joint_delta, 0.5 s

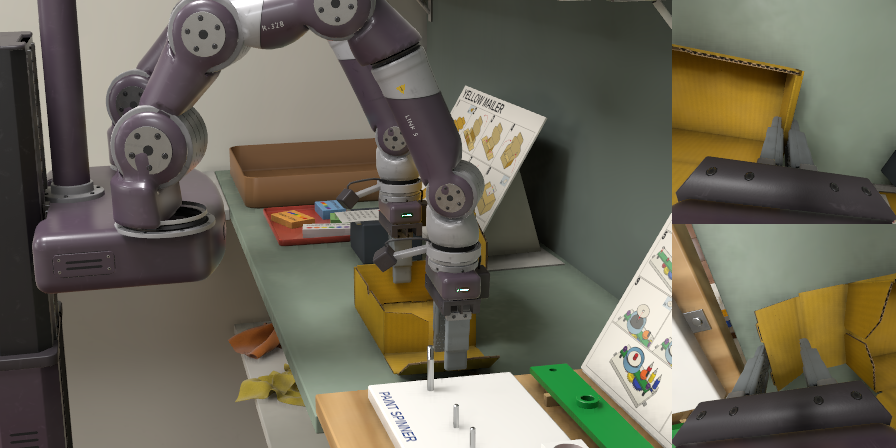R joints 19 28 37 91 11 26 -26, 415 -289 42, 0 9 -100, 4 100 9, 44. L joints -24 41 15 98 -1 26 23, 432 26 53, 1 1 -100, 3 100 1, 10. Torso joints 782. Base. Camera -5 -1613 584, 19 95 -26, 98 -21 -2

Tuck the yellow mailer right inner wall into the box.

R423457489543387494680456 L498512503493499493504491 T499 B500500500
